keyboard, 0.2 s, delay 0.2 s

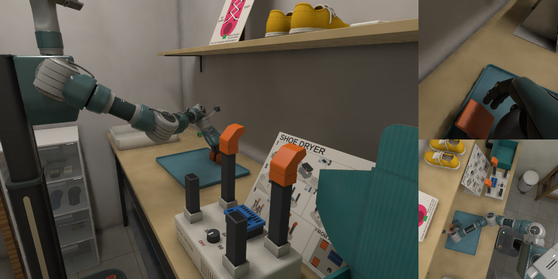R 54 421 1161, 23 91 34, 56 16 -81, 54, tips 15 12 125, 24 81 125, 6 81 125, -10 40 66, -21 39 59. Base. Camera 497, 0 30 96, 100 1 0

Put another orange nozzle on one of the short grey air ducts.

> d1 f3
